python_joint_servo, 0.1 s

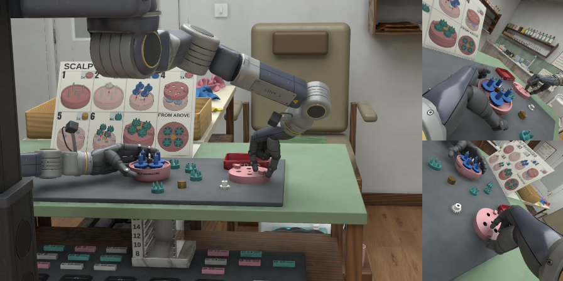R joints 19 83 115 52 -61 -94 -127, 530 -432 44, 11 13 -98, 63 76 17, 15, tips 15 26 124, 15 68 125, 7 44 74, -10 40 66, -21 39 59. L joints 8 27 -45 60 116 -30 -28, 539 -138 52, -12 -96 -26, -97 17 -18, 96, tips 15 21 118, 21 -115 119, 4 -115 120, -12 -116 116, -28 -111 97. Torso joints 619. Base. Camera -1136 -505 485, 97 12 -22, 12 -99 -1
right.servo_j([0.330, 1.453, 1.999, 0.903, -1.060, -1.638, -2.225])
right.gripper.move(0.015)
right.move_thumb(0.015, 0.026, 0.124)
right.move_index(0.015, 0.068, 0.125)
right.move_middle(0.007, 0.044, 0.074)
right.move_ring(-0.010, 0.040, 0.066)
right.move_little(-0.021, 0.039, 0.059)
left.servo_j([0.137, 0.467, -0.787, 1.043, 2.018, -0.524, -0.495])
left.gripper.move(0.096)
left.move_thumb(0.015, 0.021, 0.118)
left.move_index(0.021, -0.115, 0.119)
left.move_middle(0.004, -0.115, 0.120)
left.move_ring(-0.012, -0.116, 0.116)
left.move_little(-0.028, -0.111, 0.097)
torso.move(0.619)
base.move(0.000, 0.000, 0.000)

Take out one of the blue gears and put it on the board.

right.servo_j([0.321, 1.470, 1.989, 0.920, -1.063, -1.653, -2.220])
right.move_middle(0.007, 0.044, 0.075)
right.move_ring(-0.010, 0.041, 0.066)
right.move_little(-0.021, 0.039, 0.060)
left.move_middle(0.004, -0.115, 0.121)
left.move_little(-0.028, -0.112, 0.096)
